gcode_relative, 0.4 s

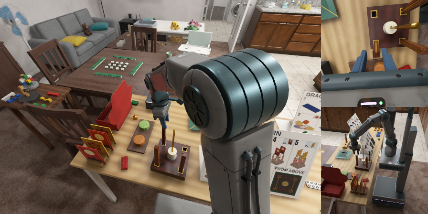R 424 243 217, -1 -18 -98, -100 5 0, 34. Base. Camera 3 169 725, 70 16 -69, 23 -97 0

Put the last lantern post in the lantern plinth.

G91 G1 X60.9 Y-78.6 Z27.7 A1.0 B0.0 C11.1 S33.6
